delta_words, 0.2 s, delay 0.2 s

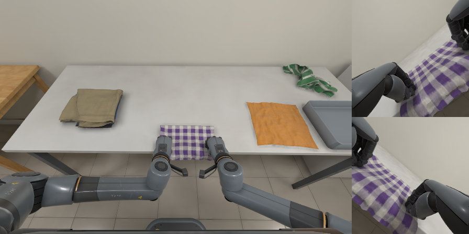R 153 646 330, -2 92 38, -6 -38 92, 0, tips 16 45 122, 24 53 125, 6 52 124, -13 48 121. L -37 646 333, 0 92 38, -2 38 -92, 0, tips 16 -44 123, 24 -52 125, 6 -51 124, -13 -48 121. Base. Head 0 52. Camera 1464, 0 78 62, 100 0 0

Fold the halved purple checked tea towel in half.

R down 2 tipaway 0t503511496i499491497m500496498r500500500 L down 2 away 1 tipaway 0t503487495i499510496m500504498r500500500 B500500500 E499500
